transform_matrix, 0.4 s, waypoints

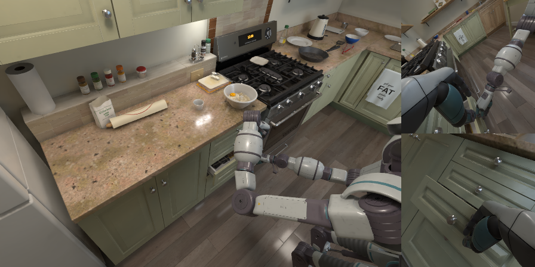R 754 -116 502, 50 23 -84, 76 35 55, 4, tips 21 46 153, 30 70 155, 6 71 154. L 701 -47 844, 1 0 -100, -2 100 0, 37, tips 21 -29 153, 30 -87 154, 6 -87 154. Base. Camera 224 844 1796, 54 -46 -71, -61 -79 4
right matrix: -0.414 0.763 0.496 0.754 0.910 0.345 0.227 -0.116 0.002 0.546 -0.838 0.502; gripper: 0.004; thumb: 0.021 0.046 0.153; index: 0.030 0.070 0.155; middle: 0.006 0.071 0.154
left matrix: -1.000 -0.020 0.007 0.701 -0.020 1.000 0.001 -0.047 -0.007 0.001 -1.000 0.844; gripper: 0.037; thumb: 0.021 -0.029 0.153; index: 0.030 -0.087 0.154; middle: 0.006 -0.087 0.154
base: 0.000 0.000 0.000

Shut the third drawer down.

right matrix: -0.414 0.765 0.493 0.778 0.910 0.347 0.227 -0.115 0.002 0.543 -0.840 0.503; gripper: 0.005; middle: 0.005 0.072 0.155
left matrix: -1.000 -0.020 0.007 0.701 -0.020 1.000 0.000 -0.047 -0.007 0.000 -1.000 0.843
